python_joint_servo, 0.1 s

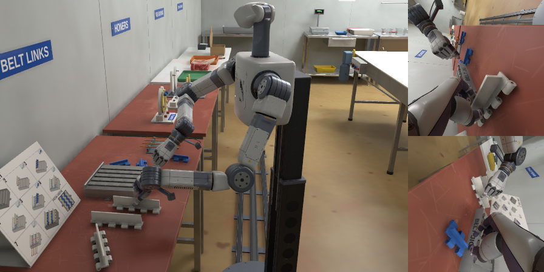R joints 51 41 -92 116 4 -56 25, 482 -79 68, 49 -25 -83, 46 89 0, 9, tips 15 29 125, 15 64 125, 6 44 75, -10 40 66, -22 39 59. L joints 23 13 -9 76 -117 80 59, 589 143 36, 54 -23 -81, 38 92 0, 10, tips 15 -29 125, 15 -64 125, 6 -44 75, -10 -40 66, -21 -39 60. Torso joints 879. Base. Camera 610 1558 848, -19 -91 -36, -98 20 0
right.servo_j([0.892, 0.716, -1.611, 2.033, 0.073, -0.978, 0.432])
right.gripper.move(0.009)
right.move_thumb(0.015, 0.029, 0.125)
right.move_index(0.015, 0.064, 0.125)
right.move_middle(0.006, 0.044, 0.075)
right.move_ring(-0.010, 0.040, 0.066)
right.move_little(-0.022, 0.039, 0.059)
left.servo_j([0.396, 0.235, -0.150, 1.330, -2.048, 1.390, 1.025])
left.gripper.move(0.010)
left.move_thumb(0.015, -0.029, 0.125)
left.move_index(0.015, -0.064, 0.125)
left.move_middle(0.006, -0.044, 0.075)
left.move_ring(-0.010, -0.040, 0.066)
left.move_little(-0.021, -0.039, 0.060)
torso.move(0.879)
base.move(0.000, 0.000, 0.000)

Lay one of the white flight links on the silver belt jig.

right.gripper.move(0.010)
right.move_index(0.015, 0.065, 0.125)
right.move_middle(0.006, 0.043, 0.075)
right.move_ring(-0.010, 0.040, 0.065)
right.move_little(-0.021, 0.039, 0.060)
left.servo_j([0.394, 0.236, -0.150, 1.333, -2.047, 1.388, 1.024])
left.move_index(0.015, -0.065, 0.126)
left.move_little(-0.021, -0.039, 0.059)
